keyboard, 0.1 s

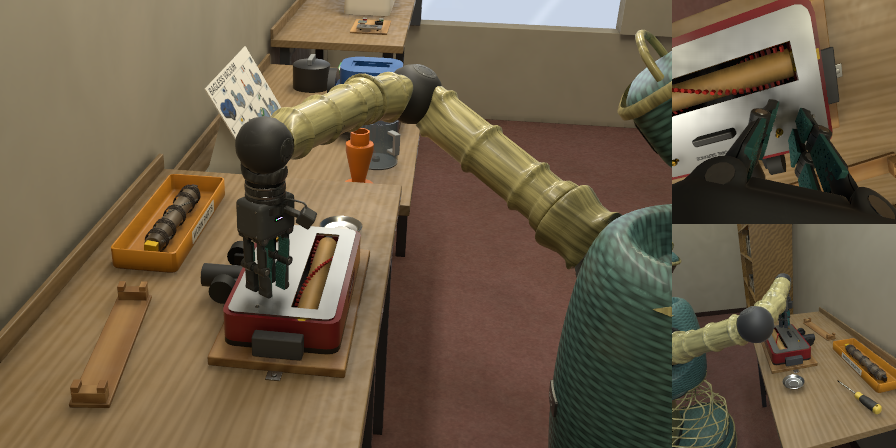R -100 680 1168, 0 100 0, -65 0 -76, 26. Camera 744, 1 44 90, 100 -2 0

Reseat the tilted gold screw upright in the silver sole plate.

> f4
